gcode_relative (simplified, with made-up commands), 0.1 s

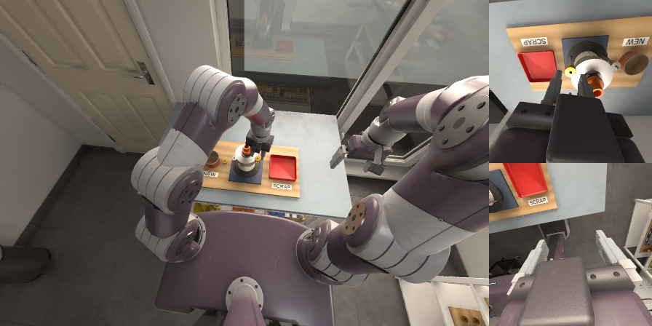R 331 -295 363, 0 0 -100, 0 -100 0, 94. L 421 0 233, 0 -1 -100, 25 97 -1, 33. Base. Head 7 60. Camera 8 7 878, 49 6 -87, 12 -99 0

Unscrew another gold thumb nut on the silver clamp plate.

T2 G91 G1 X1.3 Y0.2 Z-10.0 A0.1 B-0.5 C0.0 S33.1
